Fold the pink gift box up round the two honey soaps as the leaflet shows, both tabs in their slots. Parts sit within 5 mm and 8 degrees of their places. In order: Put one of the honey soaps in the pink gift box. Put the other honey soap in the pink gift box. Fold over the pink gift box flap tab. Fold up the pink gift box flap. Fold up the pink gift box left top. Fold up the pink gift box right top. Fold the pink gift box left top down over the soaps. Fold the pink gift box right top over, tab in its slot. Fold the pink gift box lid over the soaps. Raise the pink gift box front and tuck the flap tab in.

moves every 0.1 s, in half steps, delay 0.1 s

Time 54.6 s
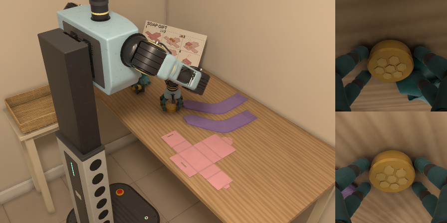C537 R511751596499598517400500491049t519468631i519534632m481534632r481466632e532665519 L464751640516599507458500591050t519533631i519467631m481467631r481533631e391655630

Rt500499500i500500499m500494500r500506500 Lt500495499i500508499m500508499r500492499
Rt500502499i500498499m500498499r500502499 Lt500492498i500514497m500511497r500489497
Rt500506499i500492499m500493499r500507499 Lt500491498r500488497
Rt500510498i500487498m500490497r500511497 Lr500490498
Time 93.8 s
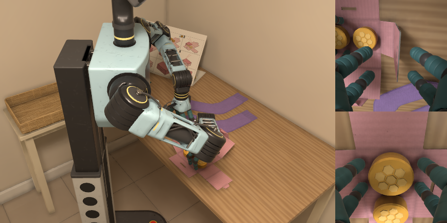C537 R543751497500600500421500439063t518460631i519540632m481540631r481460632e533662428 L520721525503600496438505579046t518531631i519469631m481469631r481532631e492650597

Rt500504500m500496500
Rt500512500i500489500m500488500r500511500
Rt500512500i500489500m500488500r500511500
Rt500507500i500492500m500493500r500508500
Rt500504499i500494499m500494499r500506499
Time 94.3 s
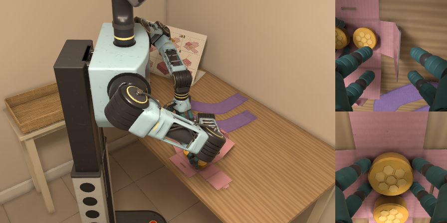C537 R543751497500600500421500439046t518470631i519532632m481531632r481468632e533662428 L520721525503600496438505579046t518531631i519469631m481469631r481532631e492650597

Rt500507498i500490497m500490497r500509497
Rt500509497i500486496m500486496r500512496
Rt500509498r500511497
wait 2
R499494498
R499490498
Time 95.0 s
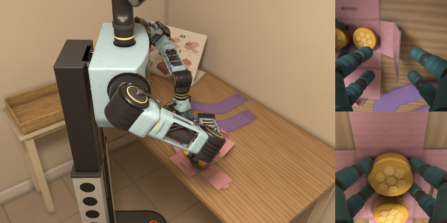C537 R543751497500600500421500439043t519471631i519530631m481529631r481471631e533662428 L520721525503600496438505579046t518531631i519469631m481469631r481532631e492650597

R500490502
R499496504
R497502505
R498506501
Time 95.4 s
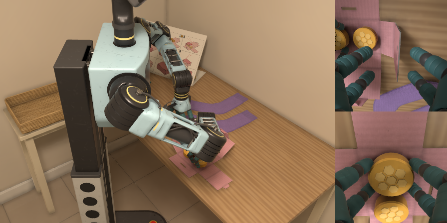C537 R543750497500600500421500439043t519471631i519530631m481529631r481471631e533661428 L520721525503600496438505579046t518531631i519469631m481469631r481532631e492650597

R498506500
Rt500506499i500491498m500491498r500508499
Rt500502500i500497500m500497500r500503500
Rt500499500i500501500m500501500r500499500
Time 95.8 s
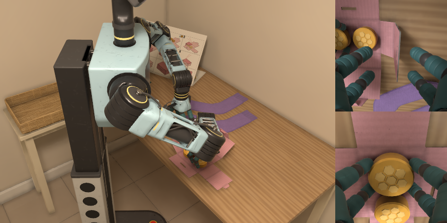C537 R543751497500600500421500439043t519471631i519530631m481529631r481471631e533662429 L520721525503600496438505579046t518531631i519469631m481469631r481532631e492650597

Rt500497500i500503500m500503500r500497500
Rt500495500i500505500m500505500r500495500
Rt500490500i500510500m500511500r500489500
Rt500492500i500508500m500509500r500491500
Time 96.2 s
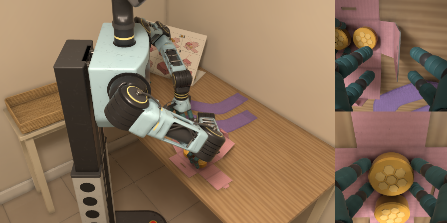C537 R543751497500600500421500439051t519467631i519534631m481533631r481468631e533662429 L520721525503600496438505579046t518531631i519469631m481469631r481532631e492650597

Ri500505500m500506500r500494500
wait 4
R497496497
R495476495500502498500
R490456491501504496500
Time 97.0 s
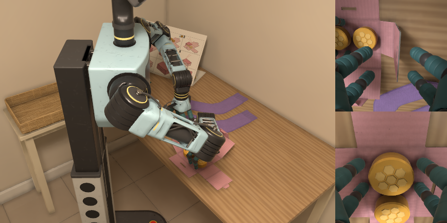C537 R543750497500600500421500439064t519460631i519540631m481540631r481460631e533661429 L520721525503600496438505579046t518531631i519469631m481469631r481532631e492650597

R478450481501514488500
R465460473501526480500t500506500i500494500m500494500r500506500 L505498497t500506500i500493500m500493500r500506499
R455474465500534475500t500512500i500488500m500488500r500512500 L538494488502500500500t500518500i500481500m500481500r500518499
R453482463500536473500t500512500i500488500m500488500r500512500 L576490481t500529500i500470500m500470500r500529499
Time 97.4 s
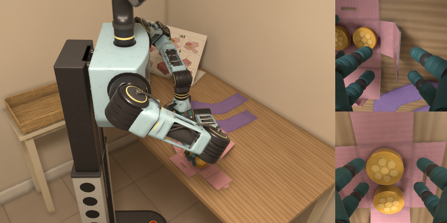C537 R539743494508600500416507447059t519462631i519538631m481538631r481462631e536659422 L521721525503600496438505579051t518534631i519467631m481467631r481534631e493651596

R453486464500536475500t500512500i500488500m500488500r500512500 L605490471503500503500t500523501i500473500m500473500r500527500
R455490465499532477500t500512500i500488500m500488500r500512500 L612496468503500503500t500516500r500518500e576524448
R458492468500526482500t500512500i500488500m500488500r500512500 L605520465503500503500
R458494470501518488500 L592546464504502501500i500497500
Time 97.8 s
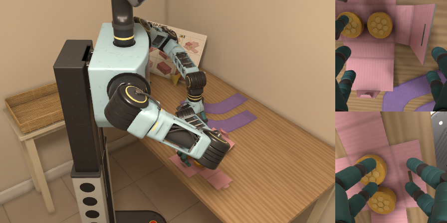C537 R532741488522597497408520465029t519478631i519523631m481524631r481477631e534661419 L538720520501600498438503579107t518561632i519438631m481438631r481562631e505655588

R461498473500510492500t500503499i500494498m500494498r500506498 L571580467504502501500
R463504473t500503500i500495500m500495500r500504500 L549602474
R471514475t500502499i500496499m500496499r500504499 L524614485502500499500
R476520480t500505499i500492498m500492498r500508498 L508612494
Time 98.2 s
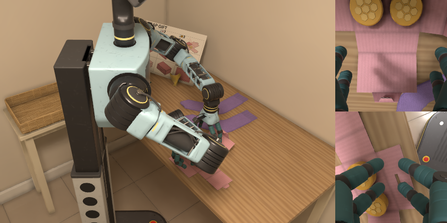C537 R525740483527596496408525471015t519484631i519515631m481516631r481484630e533663417 L551734515499600500439500579110t518563631i519437631m481437631r481563631e511663577

R484528488t500501500i500499500m500499500r500501500 L498596500
R489530493t500503500i500495499m500496499r500504499 L496576501
R497532497t500499501i500500501m500500501r500499501 L496552501
R498532500t500503499i500495498m500495498r500505498 L496532499
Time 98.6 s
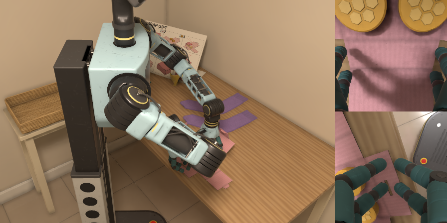C537 R523745481527596496408525471009t519487630i519512630m481512630r481488630e532664417 L551749515499600500439499579110t518563631i519437631m481437631r481563631e510667573

R498528500t500499500i500503501m500503501r500497501 L496520499
R498524500 L498514500
R499518498t500498501r500496502 L498514500r500499500
R500514500m500502501
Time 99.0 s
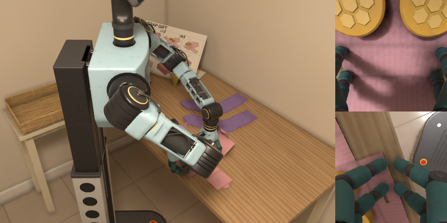C537 R523750481527596496408525471009t519487630i519512630m481513630r481487630e530667418 L551753515500600500439500579111t518564631i519437631m481437631r481564631e510668572

Lt501499500
R502504500 Lr500498501
Lt501498500r500497501
Rm500502501
hold
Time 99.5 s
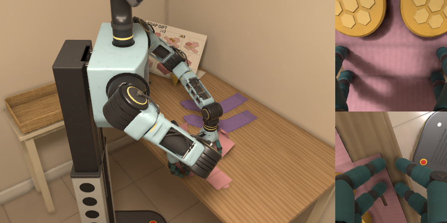C537 R523751482527596496408524471011t519486631i519513631m481512630r481486631e530667418 L552753515500600500439501579111t519564630i519437631m481437631r481565630e510668572

Rm500503502 Lt500498501
R508502502 Lt500497501r500496501
R513502507 Lt500497502r500496502
R520502513m500504502
R523502516 Lr500496502
hold
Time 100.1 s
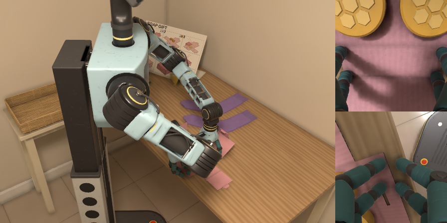C537 R524751483527596496408524471011t519486631i519513631m481513631r481486631e530667419 L552753515500600500439500579111t519564631i519437631m481437631r481564631e510668572

Rm500503502 Lt500497501m500501500r500495502
hold
Rm500499501 Lt500496501
R505502503
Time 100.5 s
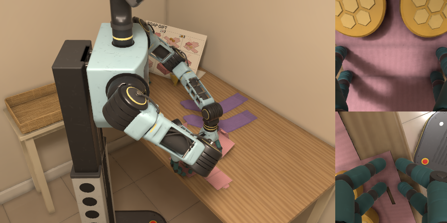C537 R526751483526596496408524470011t519486631i519513631m481517632r481486631e531666419 L552753515500600500439500579111t518564631i519437631m481437631r481564631e510668572

R505500503m500498501 Lt501496501
R505496503 Lr500494501
R503494503m500496500
Rm500494499 Li500501500
Rm500493498
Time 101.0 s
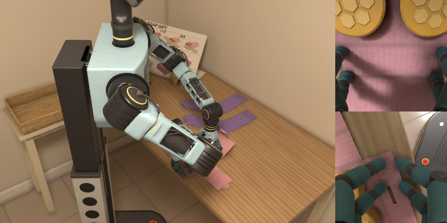C537 R526750484526596496408524470011t519486631i519513631m481519633r481486631e531666419 L552753515500600500439500579111t519563631i519436631m481437631r481564631e510668572

R501498502m500492497 Lm500501501
Rm500491497 Lr500494502
Rm500490496 Li500501501
Rm500489496
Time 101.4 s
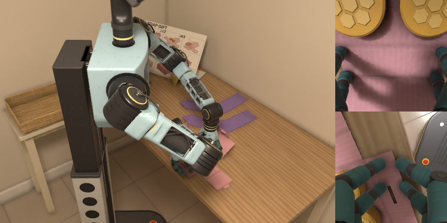C537 R526750484527596496408524470011t519486631i519513631m481519633r481486631e531666419 L552753515500600500439500579111t519563631i519437631m481436631r481563631e510668572

R503498503m500488495 Lt500496502
R505496505m500488495
R507492506m500487495 Lr500494503
R507488506m500486495
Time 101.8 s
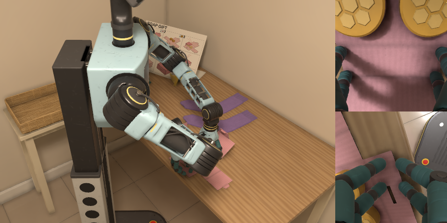C537 R526750484527596495408524470011t519486631i519513631m481518632r481486631e531666419 L552753515500600500439500579111t518563631i519437631m481437631r481563631e510668572

R507486506
R509486506m500484494
R509486506m500483494
R510484509m500482493
